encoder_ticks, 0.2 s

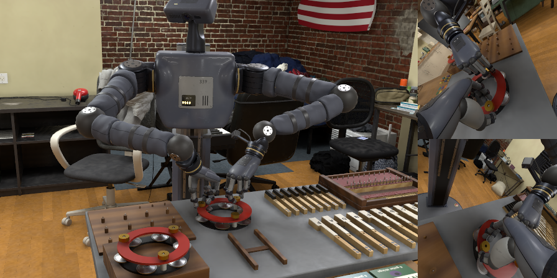R joints 71 22 -85 83 109 -75 -77, 452 2 48, 0 0 -100, -67 74 0, 28, tips 15 25 125, 24 68 125, 6 68 125, -10 40 65, -21 39 60. L joints 82 56 -109 129 46 -42 41, 411 117 46, -1 0 -100, -66 75 1, 28, tips 15 -25 124, 23 -68 125, 7 -68 126, -10 -40 66, -22 -39 59. Torso joints 672. Base. Camera 1655 -99 584, -96 9 -27, 9 100 3
2858,2293,1078,2992,3287,1195,1173,28,15,25,125,24,68,125,6,68,125,-10,40,65,-21,39,60,2979,2684,810,3511,2567,1565,2518,28,15,-25,124,23,-68,125,7,-68,126,-10,-40,66,-22,-39,59,672,0,0,2048

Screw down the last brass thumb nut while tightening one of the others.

2869,2220,1075,2900,3305,1057,980,28,15,26,125,24,68,125,7,68,125,-10,40,65,-21,39,60,2895,2656,883,3559,2410,1371,2800,27,14,-25,124,23,-67,126,7,-68,125,-10,-40,65,-22,-39,59,672,0,0,2048
